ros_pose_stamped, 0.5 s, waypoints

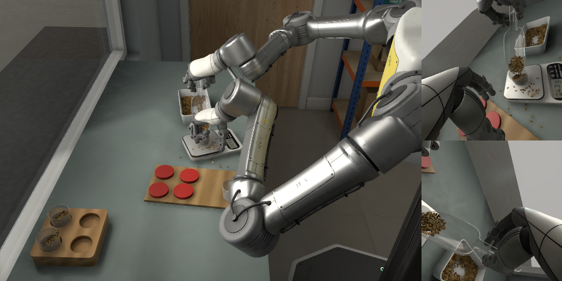R 674 -136 184, 27 -49 -83, 89 46 2, 15, tips 16 35 134, 26 66 135, 7 66 135, -11 47 60. L 559 61 123, 0 0 -100, -97 23 0, 65, tips 12 -10 134, 26 -92 136, 7 -91 136, -11 -43 71. Base. Camera 210 950 863, 29 -74 -61, -93 -36 0
right_pose: {position: {x: 0.6744, y: -0.1357, z: 0.1836}, orientation: {x: 0.502, y: 0.815, z: -0.142, w: 0.254}}
right_gripper: {position: 0.0148}
right_thumb: {thumb_x: 0.0160, thumb_y: 0.0350, thumb_z: 0.1340}
right_index: {index_x: 0.0262, index_y: 0.0659, index_z: 0.1350}
right_middle: {middle_x: 0.0070, middle_y: 0.0659, middle_z: 0.1348}
right_ring: {ring_x: -0.0112, ring_y: 0.0465, ring_z: 0.0603}
left_pose: {position: {x: 0.5586, y: 0.0610, z: 0.1226}, orientation: {x: 0.622, y: -0.783, z: 0.001, w: 0.001}}
left_gripper: {position: 0.0654}
left_thumb: {thumb_x: 0.0119, thumb_y: -0.0100, thumb_z: 0.1340}
left_index: {index_x: 0.0260, index_y: -0.0917, index_z: 0.1356}
left_middle: {middle_x: 0.0067, middle_y: -0.0915, middle_z: 0.1358}
left_ring: {ring_x: -0.0108, ring_y: -0.0432, ring_z: 0.0712}
base: {forward: 0.0000, left: 0.0000, turn_left: 0.000}

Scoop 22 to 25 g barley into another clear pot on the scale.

right_pose: {position: {x: 0.6842, y: -0.1555, z: 0.1636}, orientation: {x: 0.515, y: 0.836, z: -0.092, w: 0.167}}
right_gripper: {position: 0.0013}
right_thumb: {thumb_x: 0.0130, thumb_y: 0.0580, thumb_z: 0.1260}
right_index: {index_x: 0.0237, index_y: 0.0527, index_z: 0.1303}
right_middle: {middle_x: 0.0059, middle_y: 0.0556, middle_z: 0.1300}
right_ring: {ring_x: -0.0112, ring_y: 0.0457, ring_z: 0.0608}
left_pose: {position: {x: 0.5585, y: 0.0612, z: 0.1226}, orientation: {x: 0.617, y: -0.787, z: -0.001, w: -0.002}}
left_gripper: {position: 0.0660}
left_thumb: {thumb_x: 0.0118, thumb_y: -0.0091, thumb_z: 0.1340}
left_index: {index_x: 0.0260, index_y: -0.0918, index_z: 0.1356}
left_middle: {middle_x: 0.0066, middle_y: -0.0916, middle_z: 0.1358}
left_ring: {ring_x: -0.0108, ring_y: -0.0432, ring_z: 0.0713}
base: {forward: 0.0000, left: -0.0001, turn_left: 0.000}
